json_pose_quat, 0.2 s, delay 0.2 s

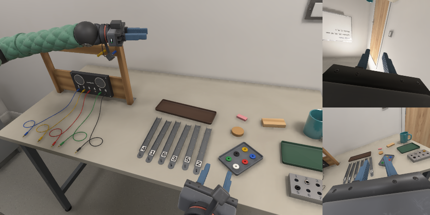R 687 -175 219, 79 59 -18, 58 -81 -8, 42. L 745 321 416, 87 -50 -6, 50 86 6, 36. Camera 445 -412 679, 33 72 -61, 88 -47 -8
{"right": {"position": [0.687, -0.175, 0.219], "rotation": [0.224, -0.739, -0.213, -0.599], "gripper": 0.042}, "left": {"position": [0.745, 0.321, 0.416], "rotation": [0.667, 0.209, 0.698, -0.157], "gripper": 0.036}}

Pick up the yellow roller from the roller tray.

{"right": {"position": [0.770, -0.141, 0.183], "rotation": [0.202, -0.781, -0.259, -0.531]}, "left": {"position": [0.731, 0.290, 0.390], "rotation": [0.693, 0.330, 0.635, -0.092]}}
